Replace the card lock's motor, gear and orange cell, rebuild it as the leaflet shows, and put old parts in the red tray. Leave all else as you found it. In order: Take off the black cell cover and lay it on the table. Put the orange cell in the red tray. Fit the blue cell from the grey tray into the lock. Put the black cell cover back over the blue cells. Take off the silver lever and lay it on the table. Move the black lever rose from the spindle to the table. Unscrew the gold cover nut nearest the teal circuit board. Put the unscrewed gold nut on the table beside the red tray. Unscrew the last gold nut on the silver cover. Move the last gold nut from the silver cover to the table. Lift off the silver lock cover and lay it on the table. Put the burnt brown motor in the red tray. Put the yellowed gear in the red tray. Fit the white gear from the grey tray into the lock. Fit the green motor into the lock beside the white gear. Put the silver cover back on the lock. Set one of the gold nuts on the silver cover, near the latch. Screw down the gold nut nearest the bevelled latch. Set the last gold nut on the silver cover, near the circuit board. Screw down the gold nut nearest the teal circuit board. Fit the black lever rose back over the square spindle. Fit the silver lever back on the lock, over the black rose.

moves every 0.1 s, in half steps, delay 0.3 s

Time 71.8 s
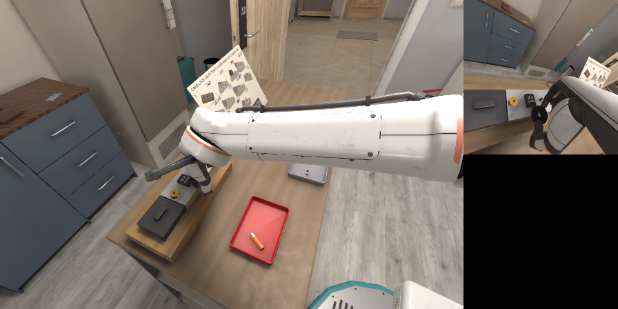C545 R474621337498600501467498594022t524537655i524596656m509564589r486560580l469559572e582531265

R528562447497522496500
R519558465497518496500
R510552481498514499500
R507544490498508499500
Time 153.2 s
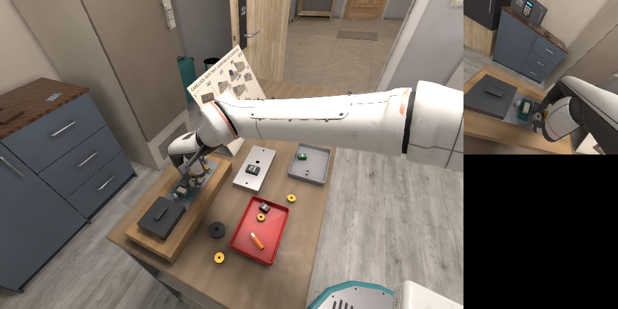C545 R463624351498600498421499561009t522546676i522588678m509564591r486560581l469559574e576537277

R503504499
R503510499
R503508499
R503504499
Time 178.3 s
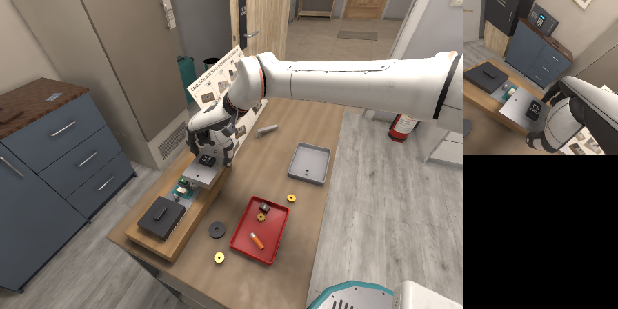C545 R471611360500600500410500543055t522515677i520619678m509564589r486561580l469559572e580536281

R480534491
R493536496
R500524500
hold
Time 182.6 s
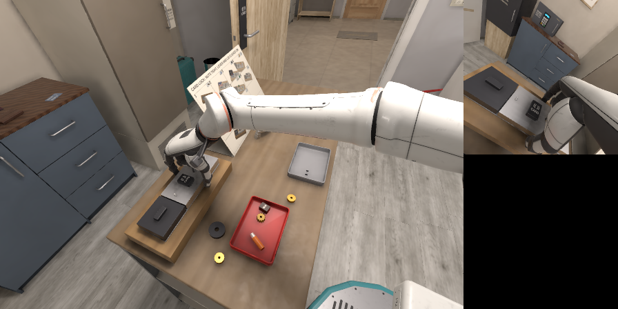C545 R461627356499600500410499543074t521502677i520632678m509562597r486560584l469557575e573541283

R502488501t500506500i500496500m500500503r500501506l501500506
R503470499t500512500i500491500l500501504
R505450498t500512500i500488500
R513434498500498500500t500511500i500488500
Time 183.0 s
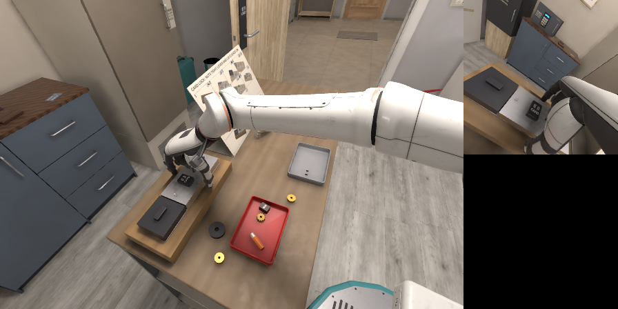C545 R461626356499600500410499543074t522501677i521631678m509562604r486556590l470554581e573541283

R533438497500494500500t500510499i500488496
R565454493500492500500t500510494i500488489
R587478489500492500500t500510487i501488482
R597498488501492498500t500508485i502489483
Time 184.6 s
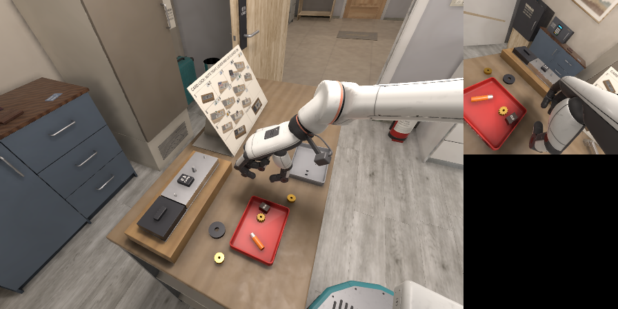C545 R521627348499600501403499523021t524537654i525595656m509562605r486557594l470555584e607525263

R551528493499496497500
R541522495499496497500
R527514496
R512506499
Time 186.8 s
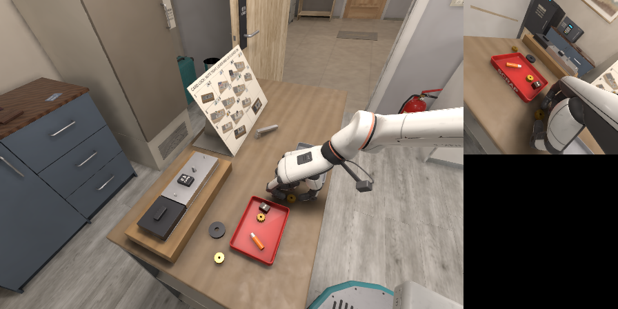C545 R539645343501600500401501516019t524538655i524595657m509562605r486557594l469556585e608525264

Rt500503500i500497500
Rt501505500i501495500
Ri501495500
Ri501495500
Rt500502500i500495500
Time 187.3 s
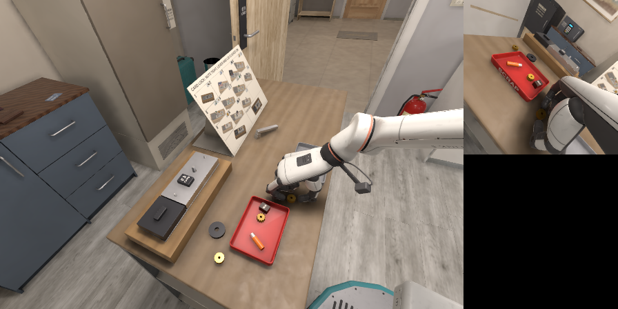C545 R539645343501600500401501516017t524539655i524594657m509562605r486557594l469556585e608525264

R500500500i500495500
Rt500503500i501495500
Rt500499499i500499499
Rt500502499i500497498m500500498r500500498l501500498
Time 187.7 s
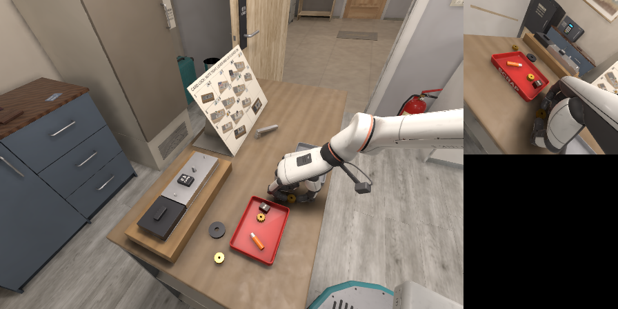C545 R539646343501600500401501516009t525544655i525587657m509562605r486557594l469556585e608525264

Rt501505498i501494497m500499495r500500496l501501496
Rt500507497i501494497r500500496
R501496498t500508497i501493497m500500495r500500496l501501496
R500492500m500500495r500500496l501501497
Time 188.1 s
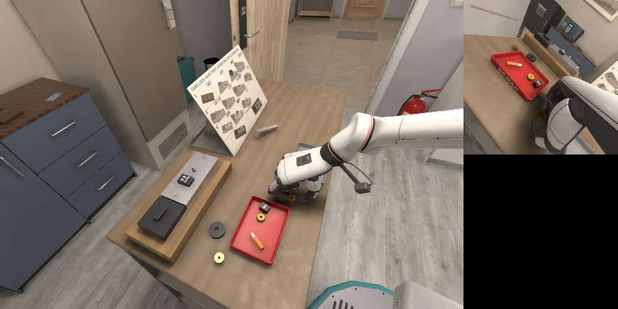C545 R539646343501600500401501516009t525543654i525586656m509562604r486557593l470556584e608525264

R497482501t501507498r500500496l501501497
R491472504500498500500m500500496r500501496l500501497
R476464512500496500500m500500496r500501496l500500497
R455462521500494500500m500500496r500501496l500501497
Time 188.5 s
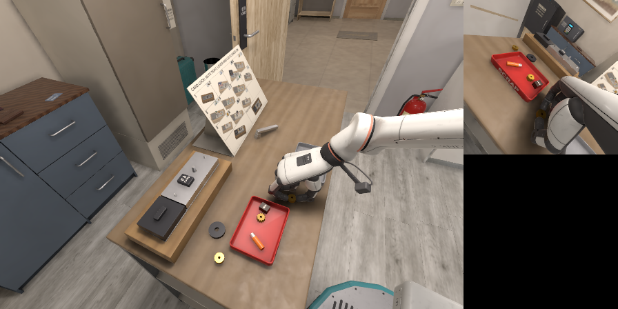C545 R538644343501600500401500516007t524545654i525585656m509561597r486557587l470557578e608525263

R435464529500494500500m500501496r499501496l500501497
R425466535500492500500
R420468537499492502500m500502498r499502498l500501498
R417468537499492502500
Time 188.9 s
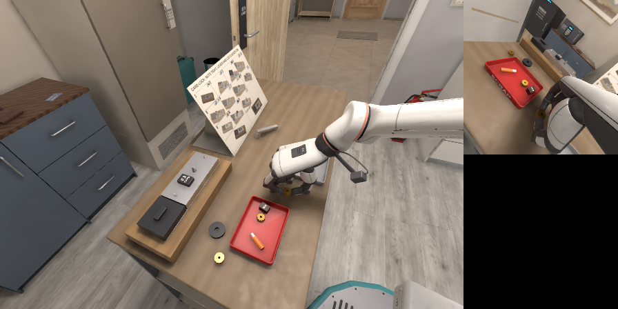C545 R529636348501600500401501512007t524545654i525585656m509561592r486558582l470558574e606526267

R417470537502492501500
R417472537501494503500m500501499r500502499
R416474539501494503500
R416476539501492503500
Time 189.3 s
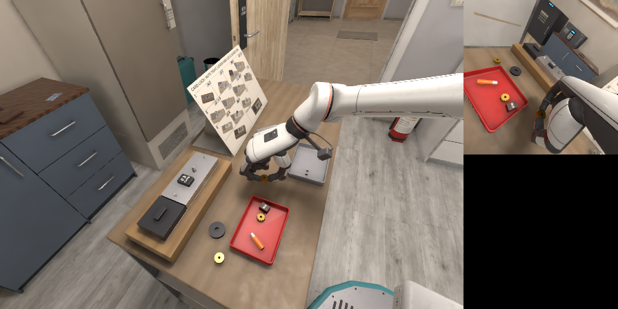C545 R511630356502600500400502506008t524545654i525585656m509563590r486560580l469560573e596530278

R417476537501492503500
R419476538503492504500
R422478536503494504500
R431482532501494503500
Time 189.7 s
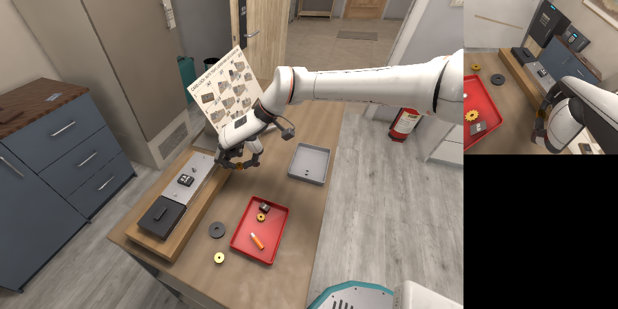C545 R495625364502600499400502501009t524545654i525585656m509564589r486561580l469560572e585539290

R440484527501494503500
R451486524
R461488518503498504500
R471490512
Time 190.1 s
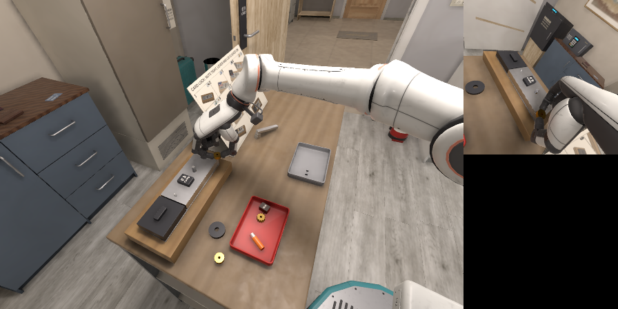C545 R477621373502600499400502495008t524545654i525585656m509564589r486561580l469560572e574551300

R486494506501498503500
hold
hold
hold
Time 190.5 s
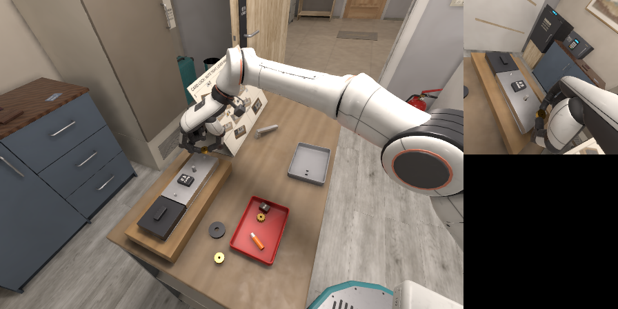C545 R470619376501600500400501493008t524545654i525585656m509564589r486561580l469560572e569559304

hold
hold
R498514499501500498500
R497528501504500497500
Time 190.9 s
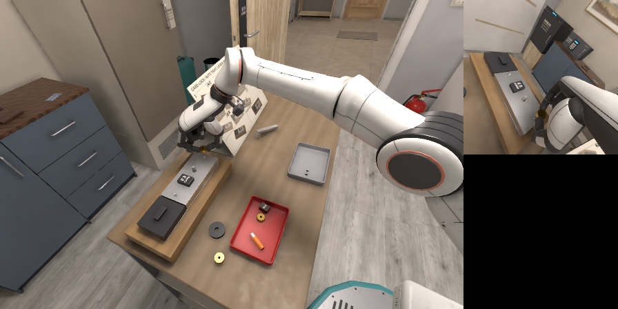C545 R470619376501600500400501493008t524545654i525585656m509564589r486561580l469560572e569558304

R498528499
R501514498
R503508499
R503508499
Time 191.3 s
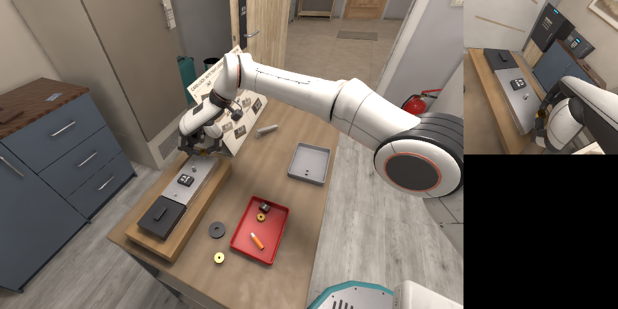C545 R469624376502600501400502493008t524545654i525585656m509564589r486561580l469560572e568559304

R501504498
hold
hold
Rt501506498i501495498
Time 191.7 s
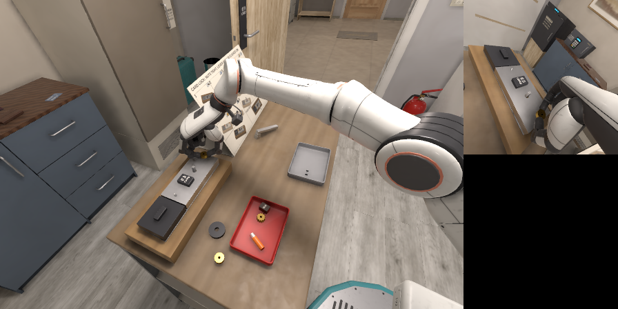C545 R470626376502600502400502493009t525545654i525585656m509564589r486561580l469560572e568559304

Rt500502499i500498499
Rt500499500i500501500
Rt500499500
Rt500498500i500502500
Rt500498500i500503500
Rt500496500i499506500m500499503r500499502l500499502
Rm500499508r500500505l500500504
Rt499499500m500497511r500497508l501497507
Rt500501500m500498510r500499504l500498504
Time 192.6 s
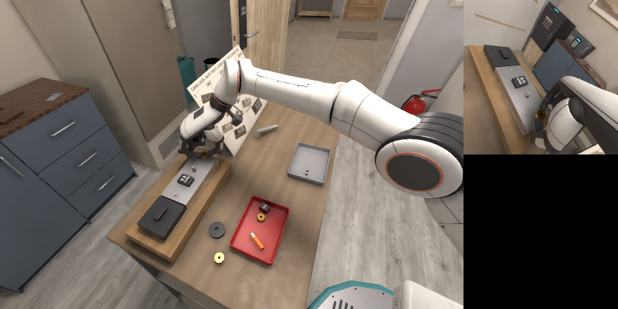C545 R469626376502600502400502493014t525541654i525588656m509564589r486561580l469559572e568559304

R502498496i500501500m500500508r500496506l501497506
R505498478499500502500t500501500r500498507l501499505
R513500462496500503500l501499504
R530498473m499500501r500500503l501500502
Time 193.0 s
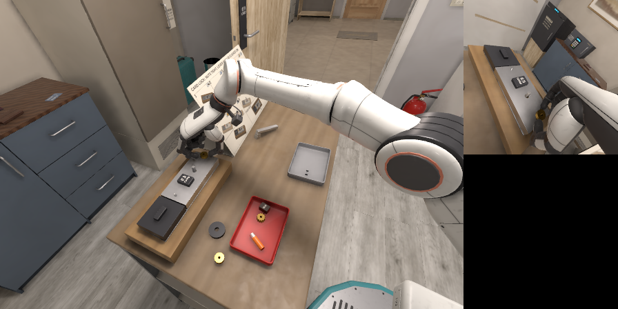C545 R469626376502600502400502493016t524540654i524592656m509561602r486558587l469556579e568559304

R538498497
R513498523m500500501
R482500538l500500501
R493500548
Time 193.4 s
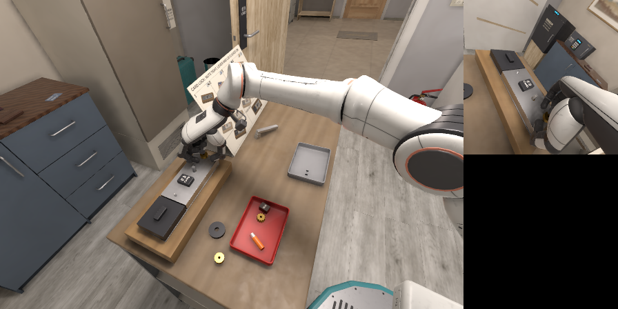C545 R473626371501600501400501493016t524540654i524593656m509562605r486557593l470555584e573551300

R514500550
R490498528i500497499
R445498505i500496499
R439500486i500499500
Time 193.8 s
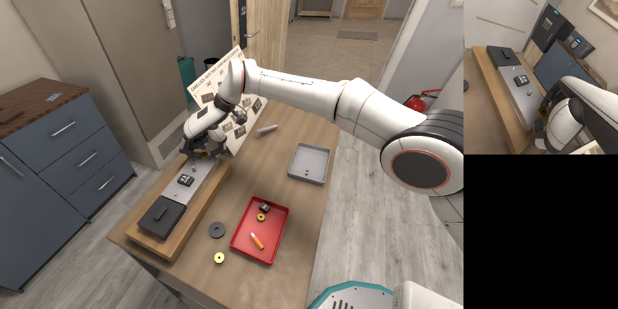C545 R473626380501600500400501493017t524540654i524596657m509562605r486557594l470555585e570560307

R488500476
R522494467
R509494453
R487498448t503502500
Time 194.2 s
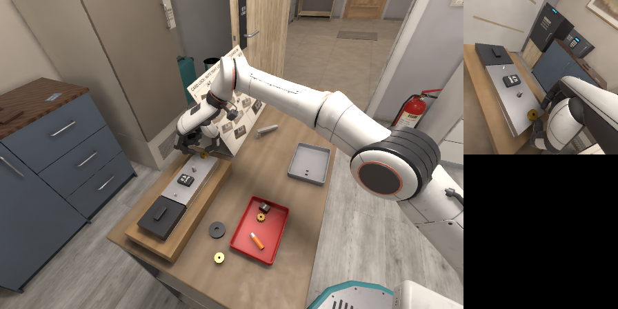C545 R465627380501600500400501493017t523539654i524593656m509562605r486557594l470555585e565567308

R517500464
R562498490t503508498
R548496521t501503499
R498496538t499500500
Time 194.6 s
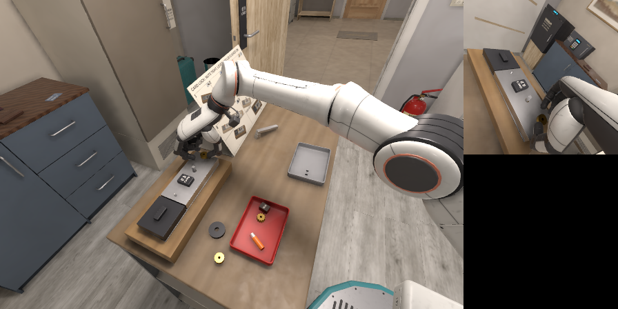C545 R467626372501600500400500493020t524536656i524593656m509562605r486557594l470555585e569556301

R493502548
R514500550
R493498530
R451498508
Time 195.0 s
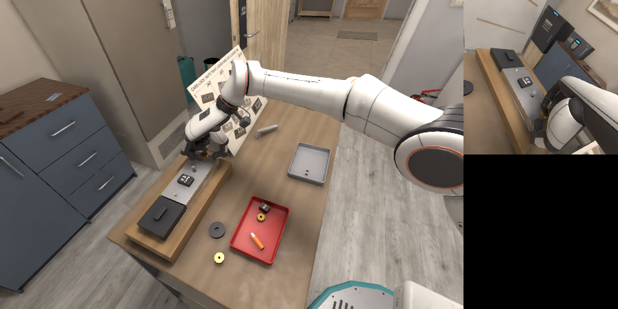C545 R472626376500600500400501492015t525541654i524594657m509562605r486557594l470555585e570558305

R439500488
R484500475
R522496467
R513494455t503501500
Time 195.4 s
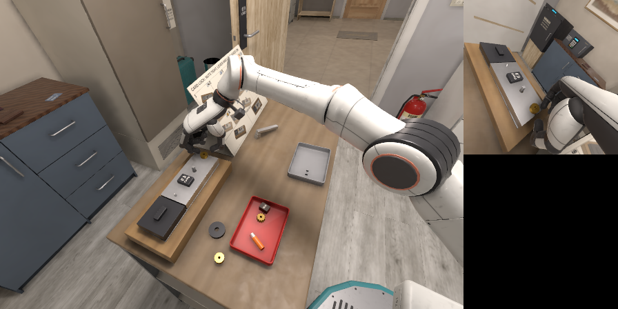C545 R466626381501600500400501493016t524541655i524593656m509562605r486557594l470555585e564570310

R487498448
R512498461t504504499
R559498486t503507498
R553496519t501503499
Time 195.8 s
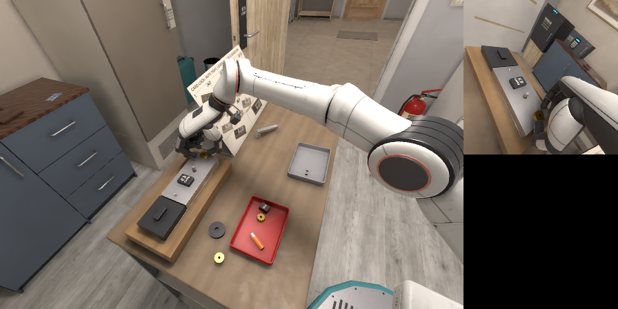C545 R467626375500600500400500493021t522535656i524593656m509562605r486557594l470555585e567559303

R505498537t499500500
R489502546
R513500552
R497498535
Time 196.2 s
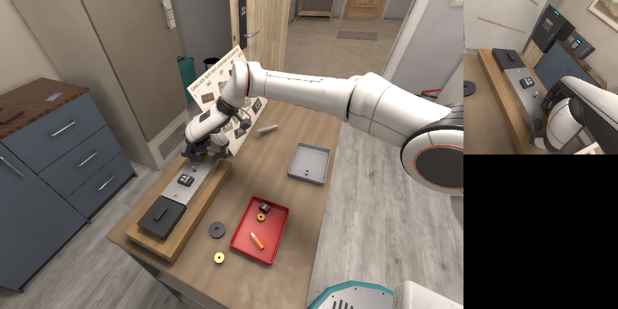C545 R473626373500600500400500493015t526541654i525594657m509562605r486557594l470555585e571555302

R454498510
R436500489
R476500476
R520496467
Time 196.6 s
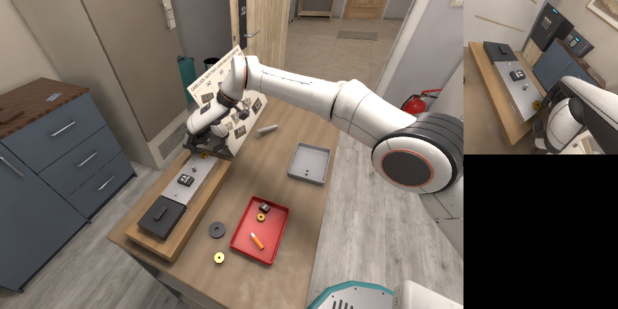C545 R471626382501600500400501493016t525541655i524593656m509562605r486557594l470555585e566566309

R515494454
R488496446
R508498459t504503499
R558498485t503508498
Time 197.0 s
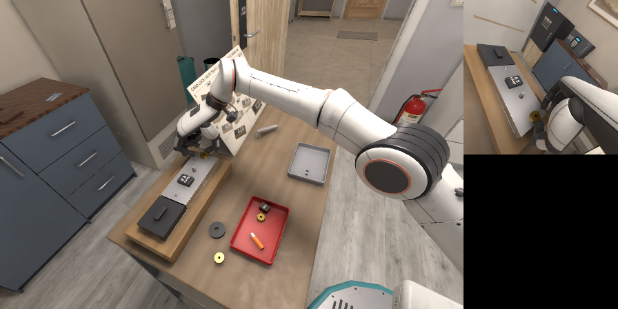C545 R468626377501600500400501493017t522539655i524593656m509562605r486557594l470555585e567561305

R555496516t501504499
R507496533t499500500
R490502545
R512500554
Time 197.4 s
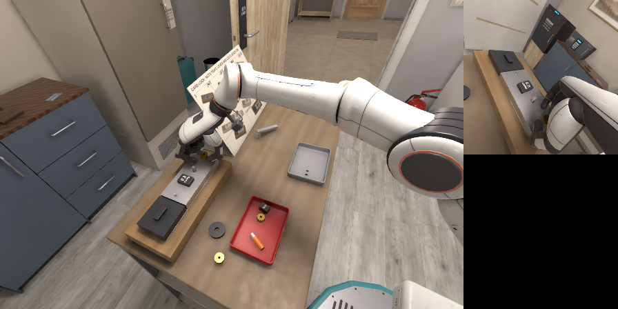C545 R474626372500600501400501493015t525541654i524593656m509562605r486557594l470555585e573552300

R501498537
R459498513
R435500490
R471500478
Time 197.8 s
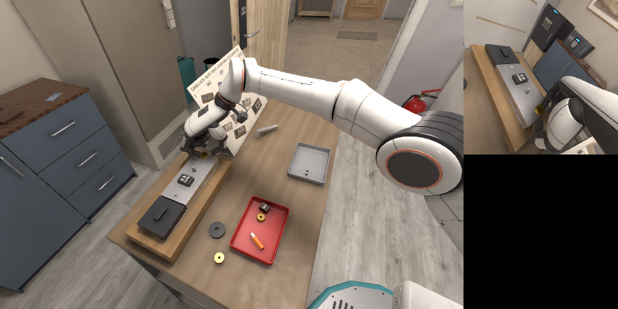C545 R473626381501600500400501493016t524540654i524594657m509562605r486557594l470555585e569562308

R517498468
R519494456
R490496447t504501500
R504498459t504503500
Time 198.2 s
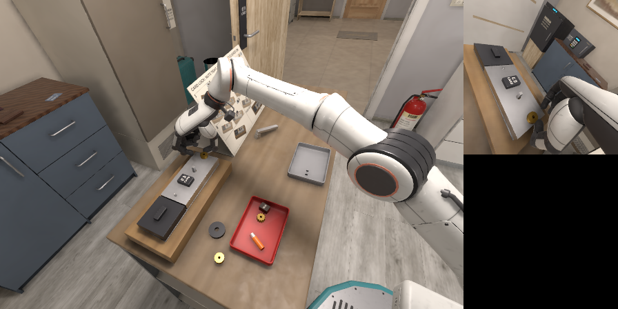C545 R466626379501600500400501493017t521539654i524593656m509562605r486557594l470555585e566564307

R552498482t503508499
R559496513t501504499
R514496533t499500500
R490502545t499499500
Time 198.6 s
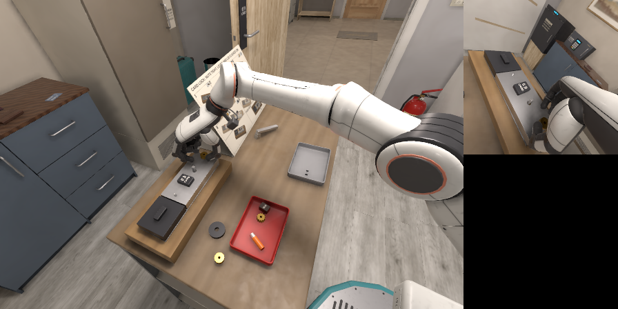C545 R468626371501600500400501493017t525539655i524593656m509562605r486557594l470555585e571553300

R512502554
R526498541
hold
R504498500
